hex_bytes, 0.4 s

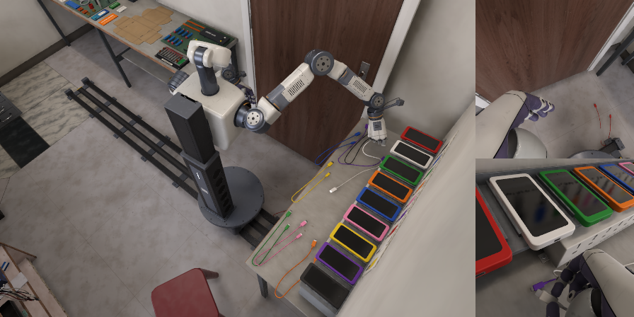R 566 1222 850, 35 93 11, -10 16 -98, 1, tips 17 33 108, 19 55 109, 6 45 65, -10 42 58, -22 41 52. L -77 1320 1237, 6 74 -67, -68 -46 -57, 96, tips 15 12 123, 21 -106 124, 4 -106 125, -13 -107 122, -28 -104 102. Base. Camera 2104, -9 84 54, 99 10 0

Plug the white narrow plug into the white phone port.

7C67639507D38324B1FFF800800800800800800800800800800800800800800800800800800800800800000800800800800800800800800800800800800800800800800800800
